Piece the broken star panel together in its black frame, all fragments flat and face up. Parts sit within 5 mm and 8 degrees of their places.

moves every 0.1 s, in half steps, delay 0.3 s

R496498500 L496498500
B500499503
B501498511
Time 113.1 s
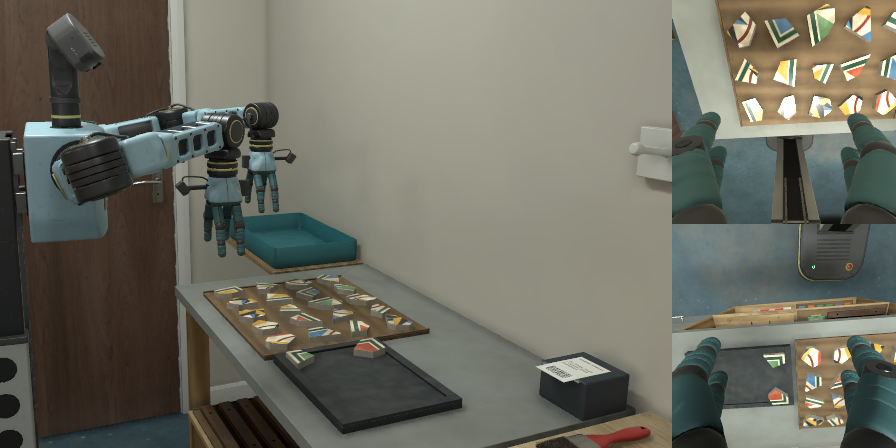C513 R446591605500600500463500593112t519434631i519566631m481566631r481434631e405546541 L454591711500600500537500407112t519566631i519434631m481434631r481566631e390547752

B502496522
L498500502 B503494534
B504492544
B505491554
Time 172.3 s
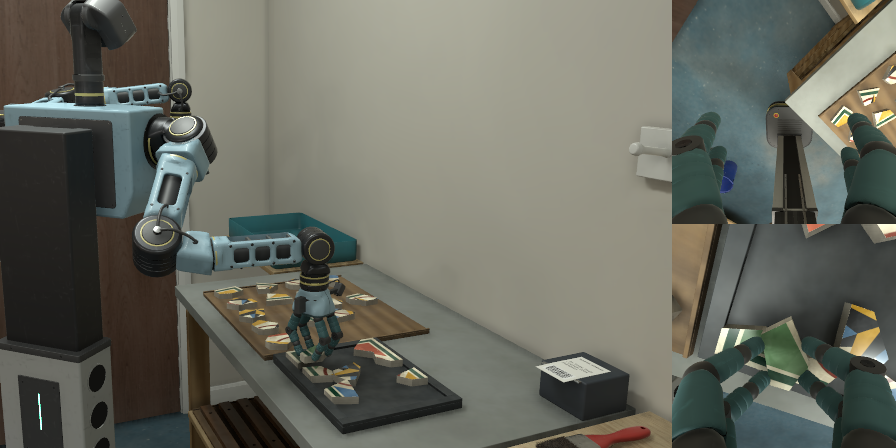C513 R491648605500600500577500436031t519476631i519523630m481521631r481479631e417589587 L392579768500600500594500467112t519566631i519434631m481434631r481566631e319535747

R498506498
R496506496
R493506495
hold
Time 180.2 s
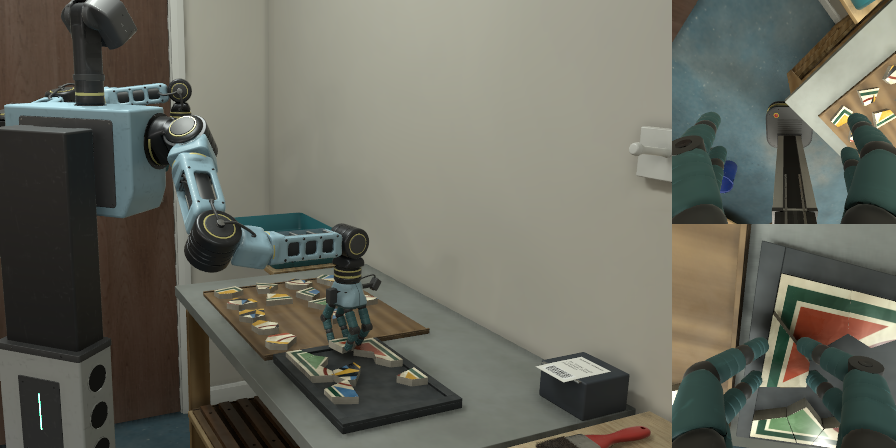C513 R508650627500600500562500422024t519479629i519519629m481529631r481471631e443587588 L392579768500600500594500467112t519566631i519434631m481434631r481566631e319535747

hold
hold
R498498498500502500500
hold
Rt500504499
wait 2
R498498498t500502499i500497499m500491498r500509498
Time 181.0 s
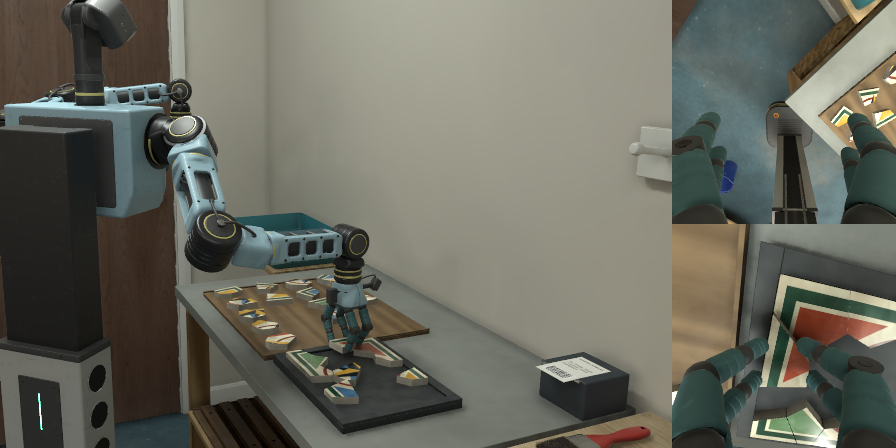C513 R508650627500600500562500421024t519479629i519519629m481529631r481471631e443587588 L392579768500600500594500467112t519566631i519434631m481434631r481566631e319535747

R498496498t500500499i500499500m500501500r500501500
R498494498t500498500i500502500m500502500r500498500
R496492500t500496500i500504500m500504500r500496500
R491488507500510500500t500490501i500512501m500507500r500493500
R484484516500524500500t500490502i500512501
R468484534500548500500t500492502i500510501m500502500r500498500
R454488554500568500500i500506501m500499500e475538523
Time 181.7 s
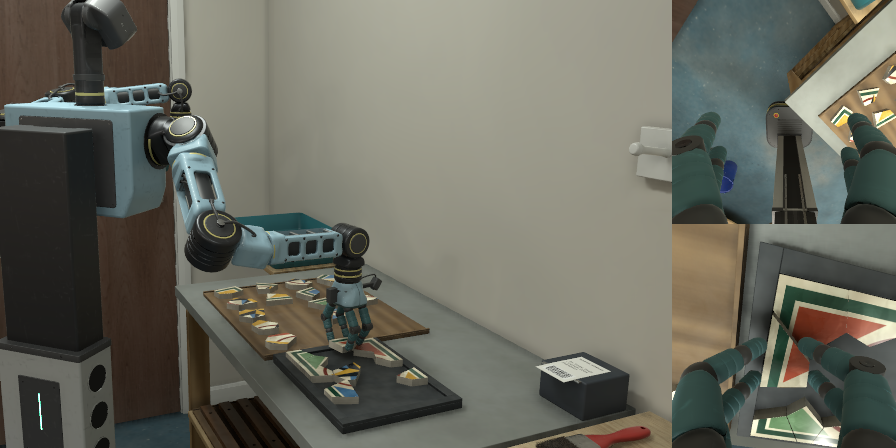C513 R508650627500600500562500421028t519477629i519521629m481531631r481469631e443587588 L392579768500600500594500467112t519566631i519434631m481434631r481566631e319535747

R437492576500582500500e468552534
R424496592502588500500e467556542
R416498603500590500500e478542535
R412498607502592500500e497524525
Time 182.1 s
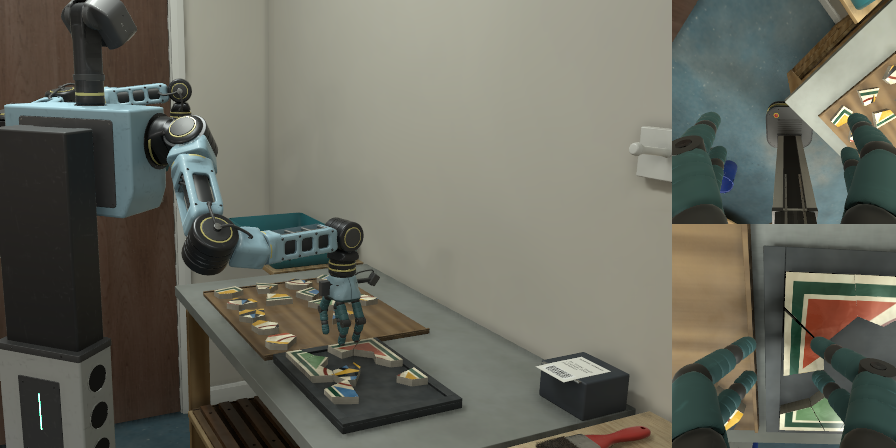C513 R504648632500600500542500409049t519467631i519533630m481536631r481465631e441589589 L392579768500600500594500467112t519566631i519434631m481434631r481566631e319535747

R412498607500592502500t500499500e516510518
R412498609502592502500e528508519
R410498607502592502500e538510528
R410498609502592502500e543516539
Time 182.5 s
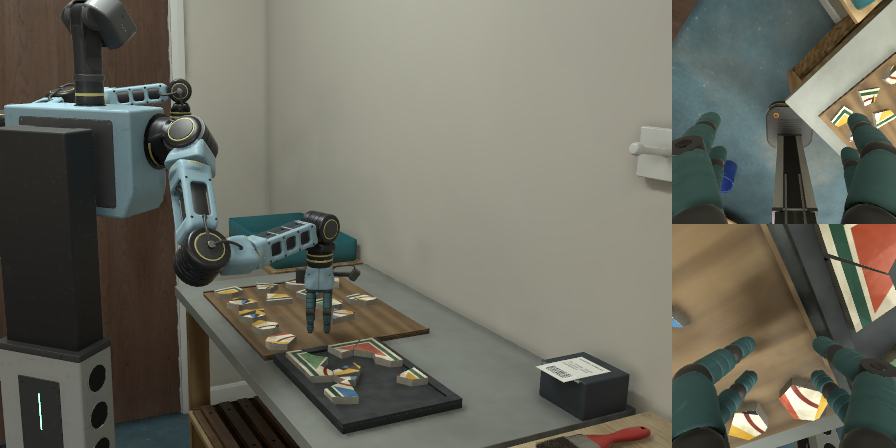C513 R491647648501600499492499400051t519466631i519534631m481535631r481465631e436597595 L392579768500600500594500467112t519566631i519434631m481434631r481566631e319535747

R410498607500592502500e546520551
R410498609502592502500e548526565
R410500607500592502500e543528575
R410500607502592502500e538532586
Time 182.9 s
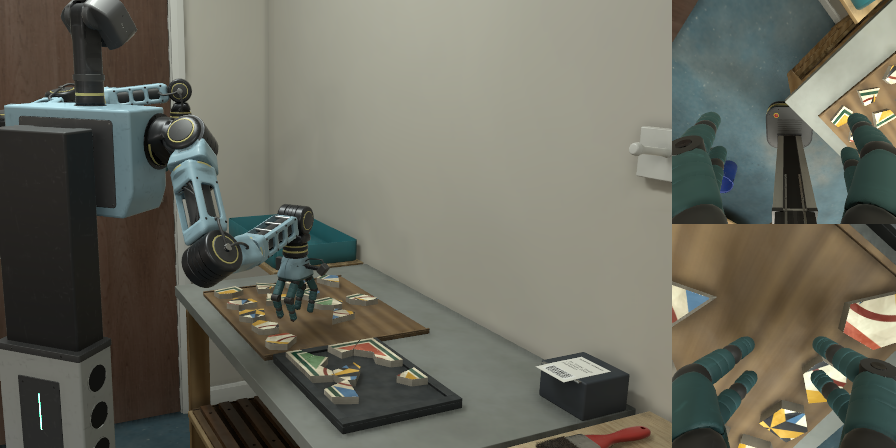C513 R477647667501600500442500419052t519466631i519534631m481535631r481465631e442599599 L392579768500600500594500467112t519566631i519434631m481434631r481566631e319535747

R412500607500590502500e530532597
R410500607502590502500e519532607
R410500607500592502500e507528614
R410500607502592502500e498524617
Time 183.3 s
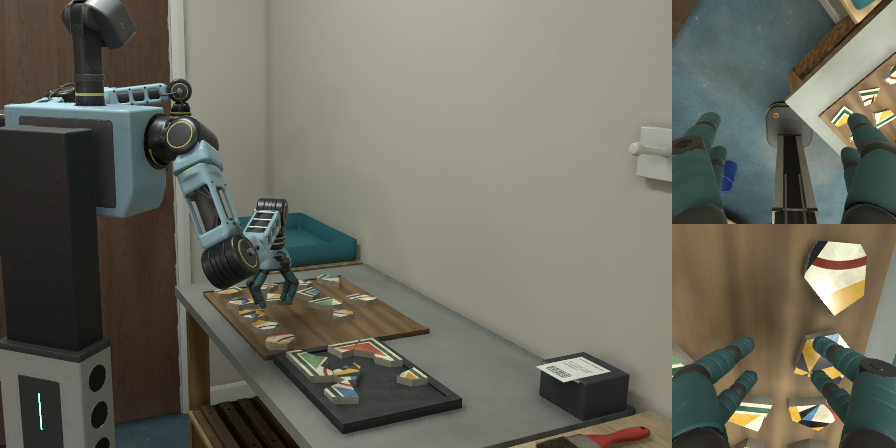C513 R462647686501600499408500460052t519466631i519534631m481535631r481465631e449603611 L392579768500600500594500467112t519566631i519434631m481434631r481566631e319535747

R412498607502592502500e492518620
R414500605502590502500e486512617
R423502594500590502500e486502606
R435506578500586502500e491496590
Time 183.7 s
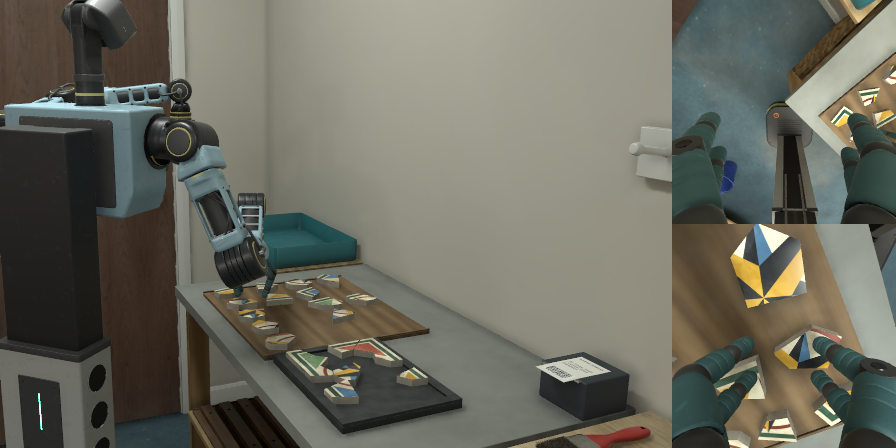C513 R447647704501600499401501513052t519466631i519534631m481535631r481465631e451608630 L392579768500600500594500467112t519566631i519434631m481434631r481566631e319535747

R452506556502570502500e498492565
R468506536502552502500e503492542
R484504518e505494522
hold
